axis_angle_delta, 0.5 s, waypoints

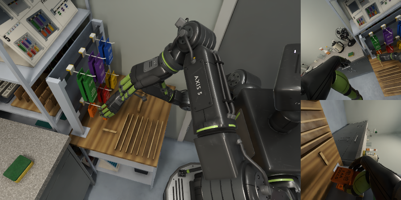R 622 -281 149, 69 -16 -70, 24 97 1, 47, tips 15 15 124, 21 77 126, 4 78 125, -12 71 121, -28 73 109. L 422 -66 583, 0 0 -100, -100 0 0, 96, tips 15 12 123, 21 -106 124, 4 -106 125, -13 -107 122, -28 -104 102. Base. Camera 418 304 1044, -2 -59 -80, -100 -2 4

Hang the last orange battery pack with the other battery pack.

right position: 3.4 -0.7 -0.4; rotation: -0.18 -0.69 0.70 0.1; gripper: 3.2; thumb: 0.0 1.4 -0.2; index: 0.0 -0.9 -0.1; middle: 0.0 -0.5 -0.1; ring: 0.0 0.1 0.0; little: 0.0 0.0 0.0
left position: 0.0 0.0 0.0
